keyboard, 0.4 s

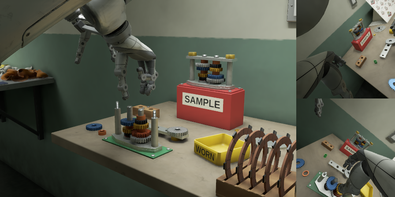R -34 167 801, 0 100 0, 70 0 72, 53, tips 13 16 134, 26 85 136, 7 85 135, -11 44 72. L -166 113 1059, 0 100 0, -92 0 -39, 104, tips 9 10 133, 25 -112 135, 6 -113 135, -11 -113 131. Camera 303, 0 23 97, 100 1 0

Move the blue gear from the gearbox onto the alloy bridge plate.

R> a12 f57 s3
